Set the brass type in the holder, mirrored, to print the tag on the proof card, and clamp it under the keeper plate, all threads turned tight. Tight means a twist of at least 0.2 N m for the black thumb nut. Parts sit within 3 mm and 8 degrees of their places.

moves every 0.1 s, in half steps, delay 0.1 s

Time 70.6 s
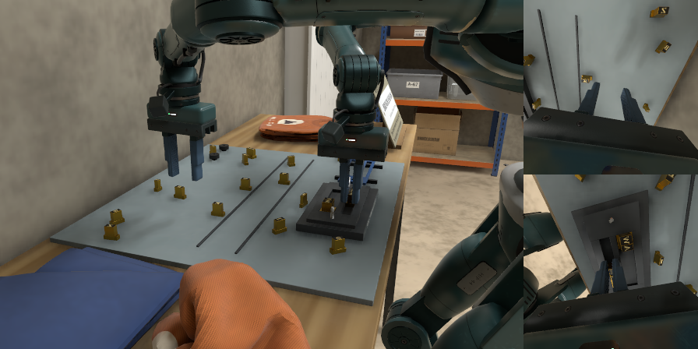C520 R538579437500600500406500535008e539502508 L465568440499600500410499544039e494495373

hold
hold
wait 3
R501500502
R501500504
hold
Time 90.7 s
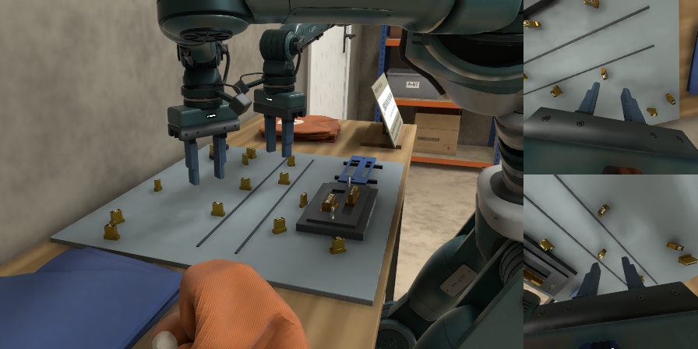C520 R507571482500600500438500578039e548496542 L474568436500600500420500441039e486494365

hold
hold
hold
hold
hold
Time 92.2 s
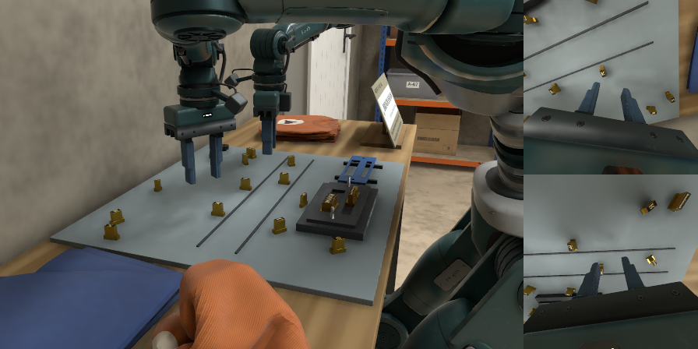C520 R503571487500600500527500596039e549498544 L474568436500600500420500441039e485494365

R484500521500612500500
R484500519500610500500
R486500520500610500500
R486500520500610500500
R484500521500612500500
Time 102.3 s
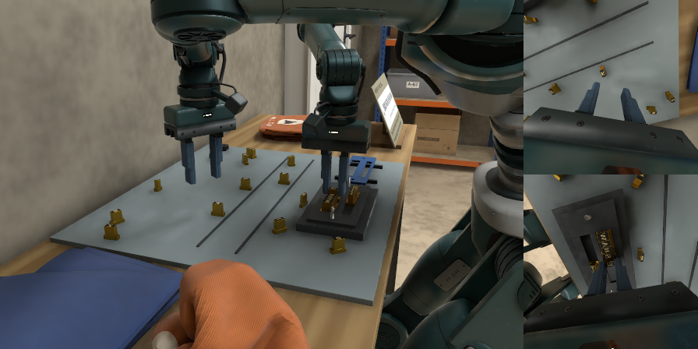C520 R531577442500600500406501535016e529500514 L474568436500600500420500441039e485494365

R500510500
R500510500
R500510500
R500500500
hold
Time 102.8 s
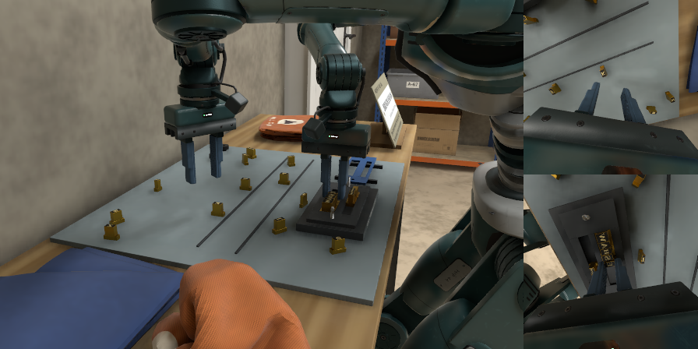C520 R531579442500600499406500535016e529501514 L474568436499600500420500441039e485494365

hold
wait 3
R499500498
R499500496
hold
R499500498501500502510
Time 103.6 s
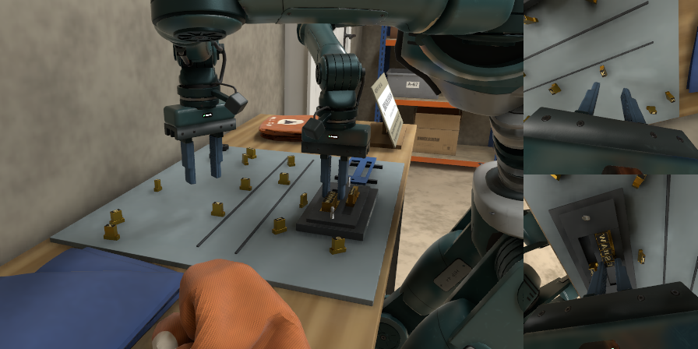C520 R531579442500600500406501535016e529501513 L474568436500600500420500441039e485494365

R499500498501500502509
hold
hold
R501496502
R501478502
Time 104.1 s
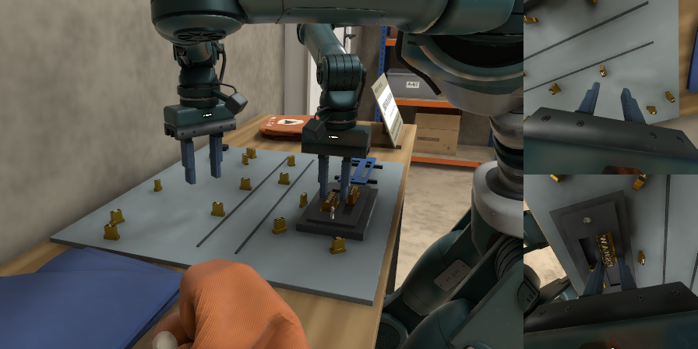C520 R531579441500600500406500535025e529501513 L474568436500600500420500441039e485494365

R496458508500504500500 L504500499
R483458534500524500500 L524500489
R469470567499548498506 L551500477
R454484596499568498500 L587500459
R446494614502580499500 L615502447
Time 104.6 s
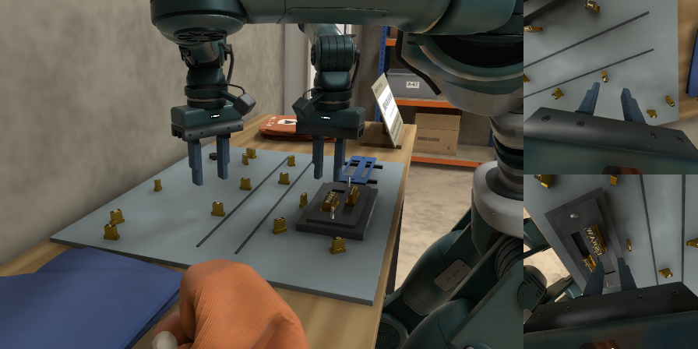C520 R528571448500600500414500551028e532496521 L479568434499600500420500440039e486494362

R441500622502586499500 L620516445499502498500
R441502624500586500500 L606532452e508514469
R439502623500586500500 L565542469
R441500622500586500500 L527540488
R441500622502586499500 L506526498
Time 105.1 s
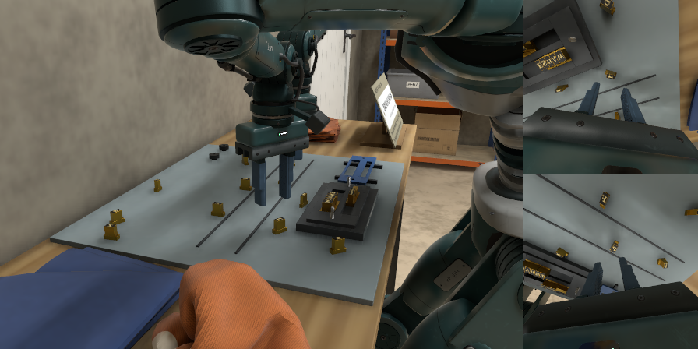C520 R514571479500600499471501596031e548495543 L504573422499600500419500441039e489496353

R441500622502586499500
R441500622500586500500
R442502620501584502500e524498519 L500500500
R450514606500574500500
R457524586502562499500
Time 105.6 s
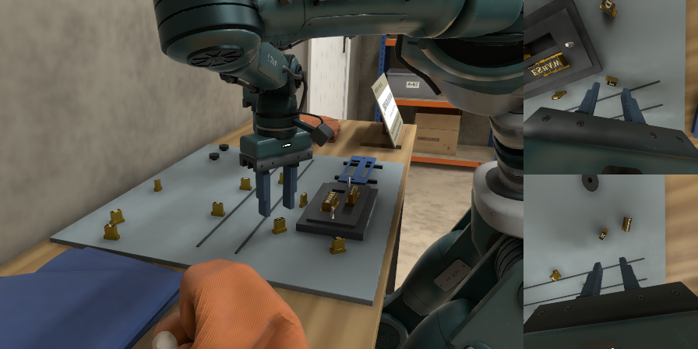C520 R499571511500600499547500588031e559496551 L505577422500600500419500441039e489498353

R473530553500538500500
R487530524501516502500
R496520506
hold
hold
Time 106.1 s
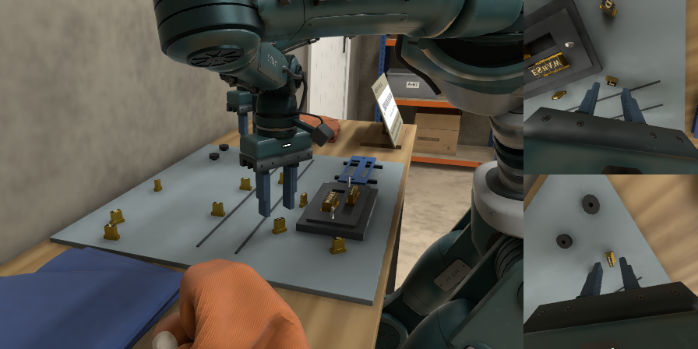C520 R493577524500600499572500570031e559499551 L505577422500600500419500441039e489498353

hold
L502512499500504500487
L502522499500506500500
L504528499500508500500
L502526499500508500500
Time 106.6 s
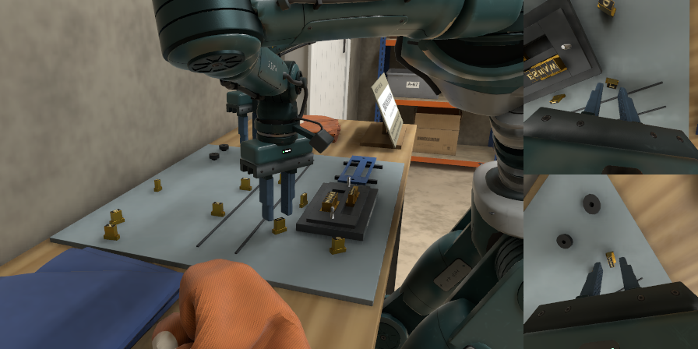C520 R493577524500600500572500570031e558499551 L505580422500600500417500444026e488499353

L500522500
L500514500500504500500
L500506500
L500502500500500500487
L500500500
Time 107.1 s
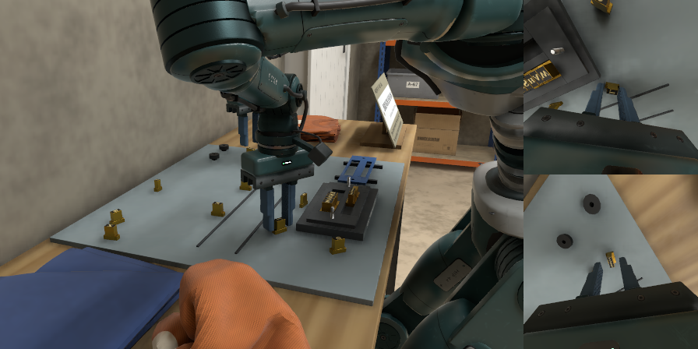C520 R493577524500600500571500570031e558499551 L505584422500600500415500447026e488502354

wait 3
L500500500500500500495
hold
hold
L500478500
L500454500500502500500
L509438507500514500500e497462499
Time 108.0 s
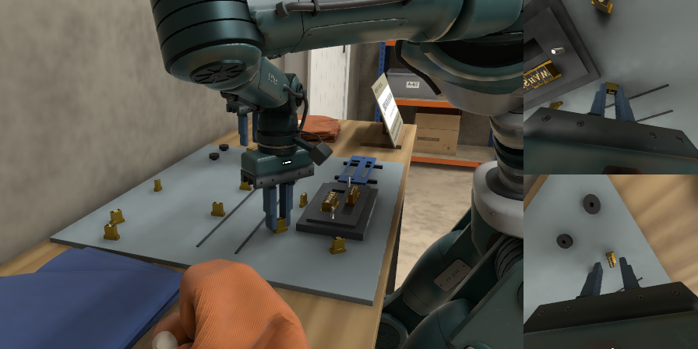C520 R493577524500600500571500570031e558499551 L505582422500600500415500447016e488501354

Re500500500 L522438520500530500500e492460518
R501500502 L553448544500556500500e482470560
L580466566500578500500e476486603
L596484580500590500500e477496632
L596500580500590500500e490502640
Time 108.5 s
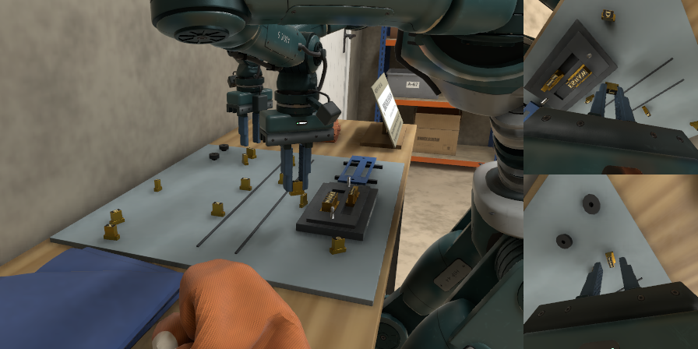C520 R493577524500600500572500570031e559499551 L515569430500600500402500481016e485494365

L577518565502570499500e498514616
L552530543501544497500e508520578
L525532523502520499500e504520539
L509534507500508500500
L500522500
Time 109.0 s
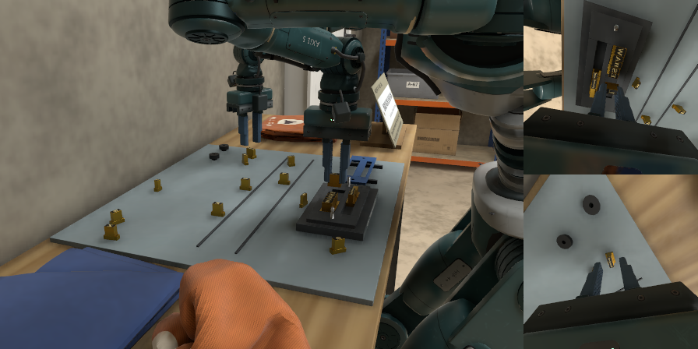C520 R493577524500600500572500570031e559499551 L532573444500600500406500534016e485497391

hold
hold
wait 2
L499500498
L498502494
L498506494
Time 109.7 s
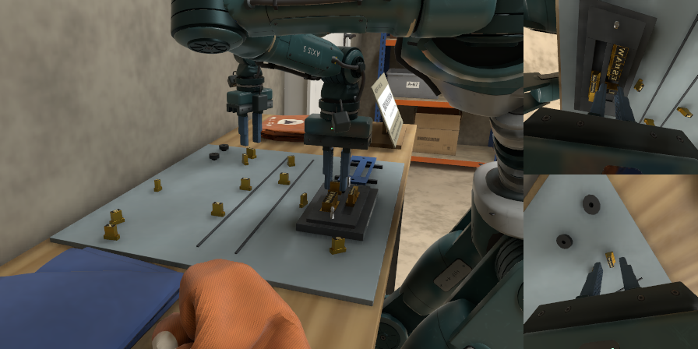C520 R493577524500600500571500570031e559499551 L532576444500600500406500534016e485499391

L499508496
L500510500
L500510500
L500510500
L500510500
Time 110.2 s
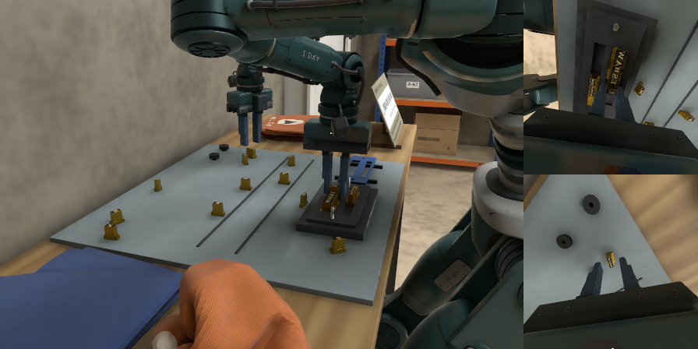C520 R493577524500600500571500570031e559500551 L532578444500600500406500534016e485500390

L500510500
L501510502
L500508500
L500500500
hold
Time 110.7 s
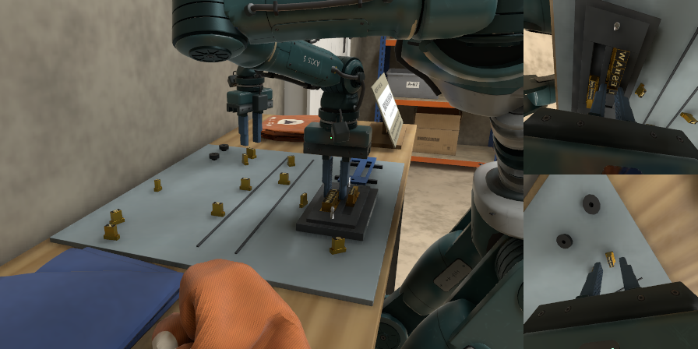C520 R493577524500600500571500570031e559499551 L532580444499600500406500534016e485501391

hold
hold
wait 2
R499508498500500500487 L499500496
R499518498500498500500 L498500494
R499524498 L498500494
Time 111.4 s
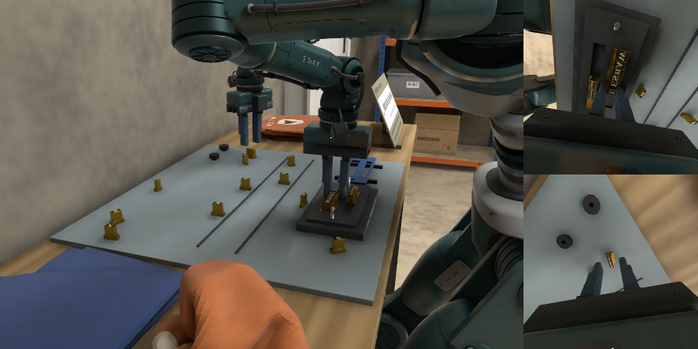C520 R493578524500600500571500570026e559500551 L532580443500600500406500534016e485501390

R498524501500498500500 L499500496
R500518500500498500500
R500512500
hold
R500502500500500500489 L500500500500498500510
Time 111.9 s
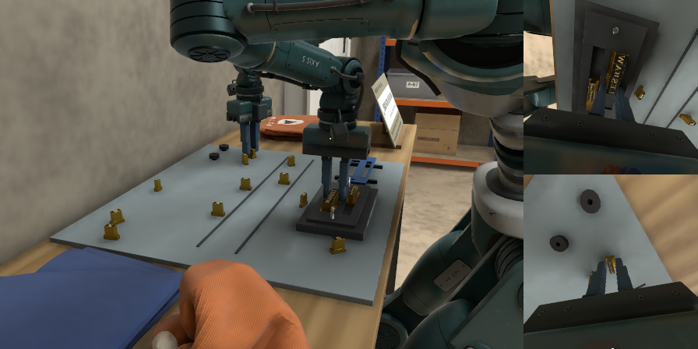C520 R492583524500600500570500571018e558502550 L531580442500600500406500534016e485501389

L500500500500498500509
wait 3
R500500500500500500497
hold
hold
L500476500
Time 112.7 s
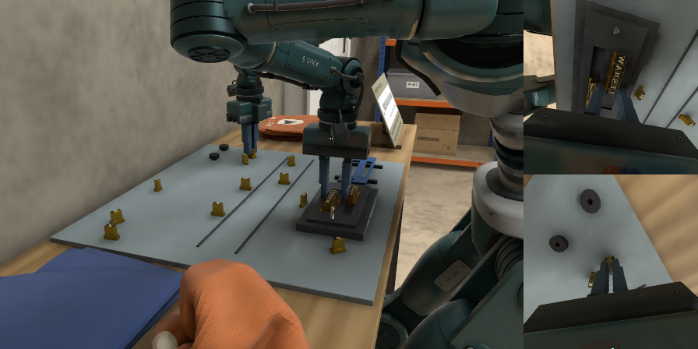C520 R492583524500600500570500571008e558502550 L531580442500600500406500534025e485501389

L494454502500504500500
L467450510502520499500
L437464519500538500506
L404480529500556500500
R500496500 L381492536500570500500
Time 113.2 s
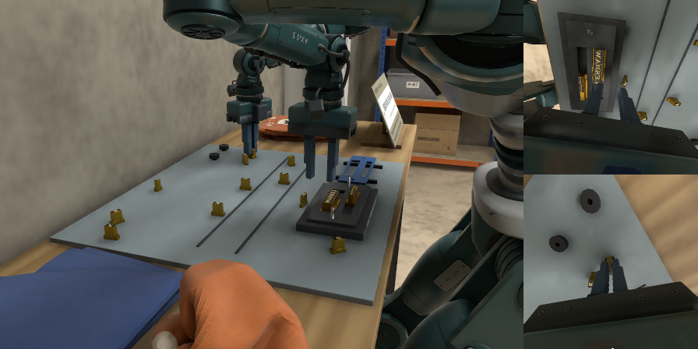C520 R492583524500600500570500571008e558502550 L523571445500600500414500550031e484494386

R500476500 L372498539501576502500
R503452497500496500500 L370500540501578502500
R511434479500480500500 L372500539501580502500
R523434453500462500500 L371500537501580502500
R540454417500444500500 L371500537501578502500
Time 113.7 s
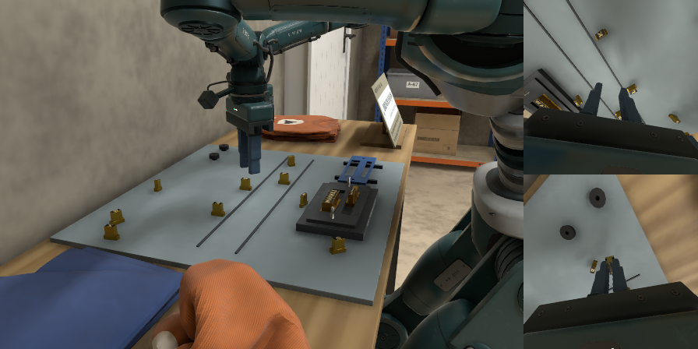C520 R494573521500600500563500577008e559499551 L490570455500600500464500593031e484493383

R554478393500430500500 L372502539501578502500
R562494379500424500500 L372502539501580502500
R561498377500422500500e465492475 L373504538501578502500
R562500379499424498500e455492465 L391514534501568502500
R560500380499426498500 L410524529501558502500
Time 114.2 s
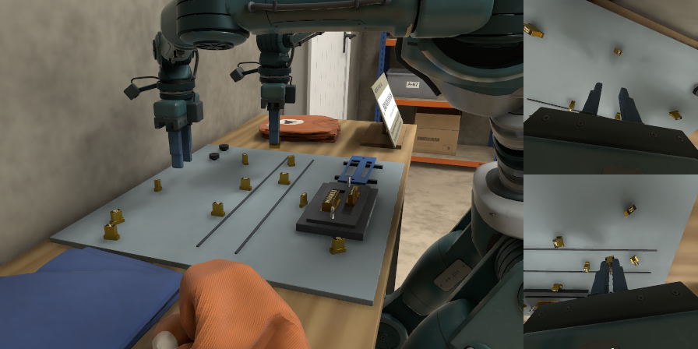C520 R508568492500600500505500600008e555495549 L457570464501600500531500595031e486498395

R560500380500426500500 L443530519501538502500
R561500377500424500500 L472532510
R561500377500424500500 L491522503499504503500
R563500376499424498500 L498510501499502503500
R562502379499424498500
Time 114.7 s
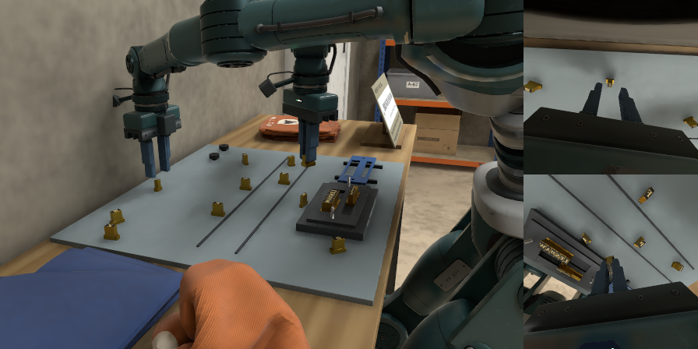C520 R523568460500600500441500580008e540495534 L446577468501600500551500586031e491506410

R560504380498426501500
R551512396498436501500
R542522418499450498500
R524534455499472498500
R508538482
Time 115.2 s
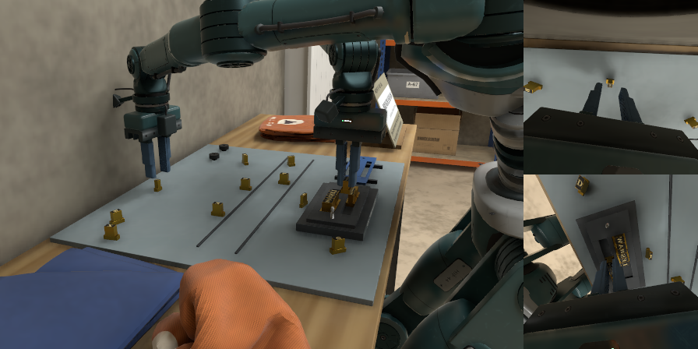C520 R536571434501600501407500536008e527499508 L446577468500600500551500586031e491506409

R499526498
hold
hold
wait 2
R501500502
R501502504
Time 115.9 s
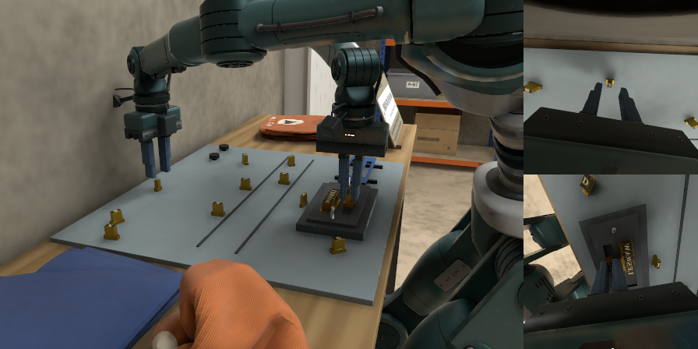C520 R537576433501600500406501535008e526502505 L446577468500600500551500586031e490506409

R502506506
R501508504
R501510502
R498510501
R500500500
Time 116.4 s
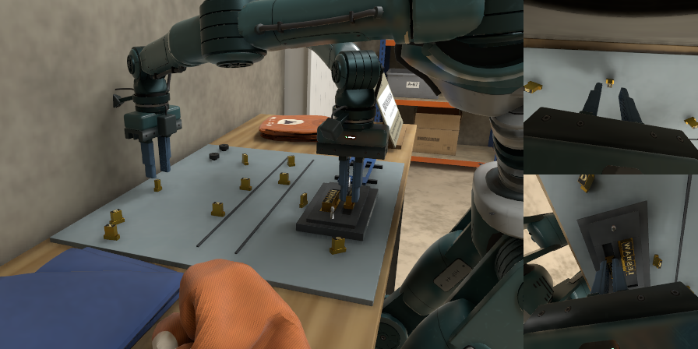C520 R537577434501600500406501535008e527502506 L446577468500600500551500586031e490506409

hold
hold
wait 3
R498500501
hold
R498502501
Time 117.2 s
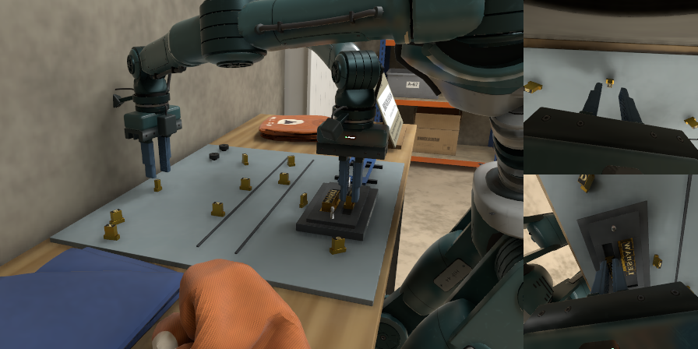C520 R537577434501600500406501535008e527502506 L446577468500600500551500586031e490506409

R498502501
hold
R498502501
R500504500
R500508500
R500508500
